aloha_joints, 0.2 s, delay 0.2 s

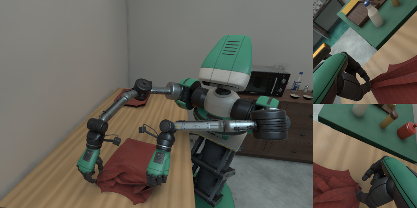R joints 118 30 -122 54 114 -57 3, 699 -240 854, -25 -7 -97, 93 26 -26, 14, tips 15 27 124, 15 67 126, 6 43 75, -10 40 66, -21 39 59. L joints 125 10 -113 87 75 -78 101, 590 -22 892, 0 0 -100, -93 -36 0, 0, tips 15 -38 123, 17 -53 124, 7 -45 62, -10 -43 56, -22 -42 51. Torso joints 161. Base. Camera 939 264 1434, -70 -58 -42, -66 75 4
[2.189, 0.169, -1.967, 1.525, 1.314, -1.355, 1.756, 0.00, 0.015, -0.038, 0.123, 0.017, -0.053, 0.124, 0.007, -0.045, 0.062, -0.010, -0.043, 0.056, -0.022, -0.042, 0.051, 2.060, 0.516, -2.122, 0.940, 1.982, -0.991, 0.057, 0.14, 0.015, 0.027, 0.124, 0.015, 0.067, 0.126, 0.006, 0.043, 0.075, -0.010, 0.040, 0.066, -0.021, 0.039, 0.059, 0.161, 0.000, 0.000, 0.000]

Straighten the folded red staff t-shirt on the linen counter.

[2.189, 0.170, -1.967, 1.525, 1.314, -1.355, 1.756, 0.00, 0.016, -0.045, 0.120, 0.018, -0.048, 0.122, 0.006, -0.044, 0.063, -0.011, -0.043, 0.056, -0.021, -0.041, 0.051, 2.060, 0.550, -2.132, 1.006, 1.950, -0.924, 0.092, 0.14, 0.015, 0.026, 0.124, 0.015, 0.067, 0.125, 0.006, 0.043, 0.075, -0.010, 0.040, 0.067, -0.021, 0.038, 0.059, 0.161, 0.000, 0.000, 0.000]
